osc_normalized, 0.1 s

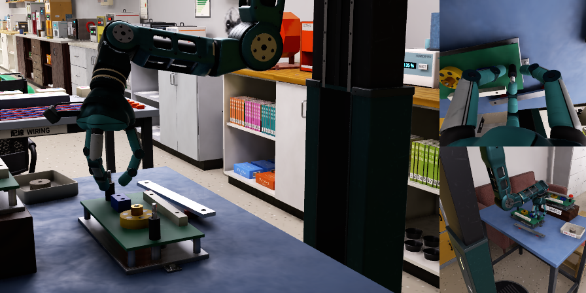R 428 30 917, 0 -1 -100, -60 -80 1, 30, tips 0 -23 152, 20 12 153, -20 12 153. Base. Camera 681 1061 1202, -40 -89 -21, -91 41 -1

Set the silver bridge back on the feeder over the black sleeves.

[-0.019, -0.004, 0.061, 0.000, -0.002, 0.011, 0.58, 0.000, -0.014, 0.000, 0.006, 0.003, 0.000, -0.006, 0.003, 0.000, 0.000, 0.000, 0.000]
